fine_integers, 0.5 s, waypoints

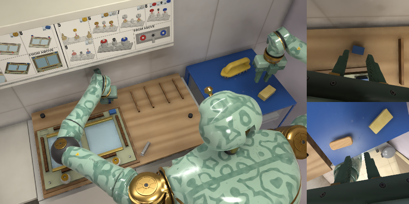R 400 -366 1060, 0 0 -100, -25 -97 0, 28. L 637 243 906, 36 -10 -93, -26 -96 0, 39. Base. Camera -158 325 1938, 55 -21 -81, -35 -94 1
39952,-36637,105968,31161,-3959,44,2828,63664,24305,90633,30052,-4039,5849,3870,0,0,0

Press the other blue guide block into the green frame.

39947,-36626,105958,31162,-3959,40,2828,64727,23988,87763,30023,-4164,5836,3870,2,1,1
